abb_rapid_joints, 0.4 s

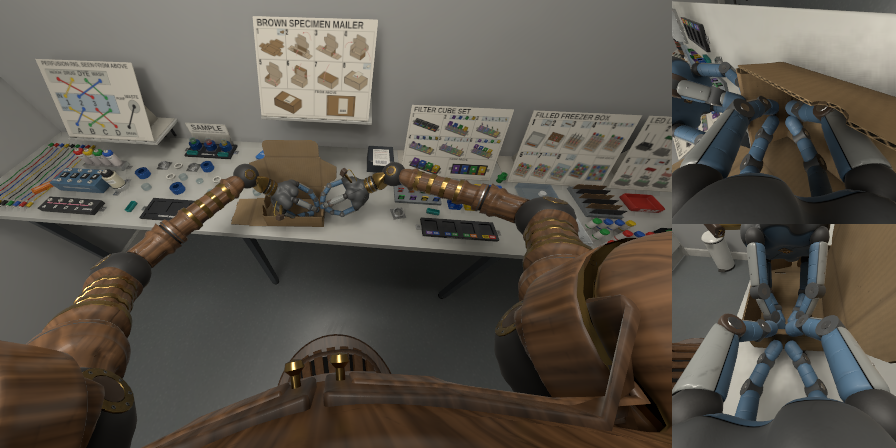R joints 55 67 -105 96 118 -41 67, 673 -51 69, 7 84 -54, 67 -44 -60, 23, tips 0 -26 178, 21 -5 177, -1 17 176, -16 0 176. L joints 44 55 -88 88 94 -63 -16, 683 7 39, -5 -72 -69, -67 54 -51, 20, tips 0 17 179, 20 -3 181, 3 -22 182, -17 0 179. Torso joints 381. Base. Head -8 56. Camera 104 -9 764, 56 -8 -83, -14 -99 0
T_ROB_R: MoveAbsJ [55.1,66.9,-105.3,95.7,118.3,-40.9,66.6], vmax, fine, tool0;
T_ROB_R: g_MoveTo 23.0;
T_ROB_R: Set_thumb [0.0,-26.0,177.6];
T_ROB_R: Set_index [21.3,-4.9,176.6];
T_ROB_R: Set_middle [-1.3,16.6,175.8];
T_ROB_R: Set_ring [-16.3,-0.2,175.8];
T_ROB_L: MoveAbsJ [44.4,55.2,-88.2,88.3,94.4,-63.2,-15.8], vmax, fine, tool0;
T_ROB_L: g_MoveTo 19.5;
T_ROB_L: Set_thumb [0.0,17.1,179.0];
T_ROB_L: Set_index [20.4,-3.5,180.9];
T_ROB_L: Set_middle [2.7,-22.0,181.8];
T_ROB_L: Set_ring [-16.9,0.1,178.9];
Set_torso [381.3];
Set_base [0.0,0.0,0.0];
Set_head [-7.9,55.5];

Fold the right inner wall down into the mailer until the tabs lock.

T_ROB_R: MoveAbsJ [55.4,66.7,-106.6,97.1,116.5,-38.3,68.2], vmax, fine, tool0;
T_ROB_R: g_MoveTo 7.7;
T_ROB_R: Set_thumb [0.0,-20.6,176.4];
T_ROB_R: Set_index [16.6,0.3,175.2];
T_ROB_R: Set_middle [0.7,15.9,175.3];
T_ROB_R: Set_ring [-16.0,0.0,175.7];
T_ROB_L: MoveAbsJ [43.0,55.2,-87.7,87.1,95.7,-64.0,-17.7], vmax, fine, tool0;
T_ROB_L: g_MoveTo 33.3;
T_ROB_L: Set_thumb [0.0,17.0,178.5];
T_ROB_L: Set_index [40.0,-3.8,186.8];
T_ROB_L: Set_middle [5.7,-35.6,185.7];
T_ROB_L: Set_ring [-16.6,-0.1,178.7];
Set_torso [380.2];
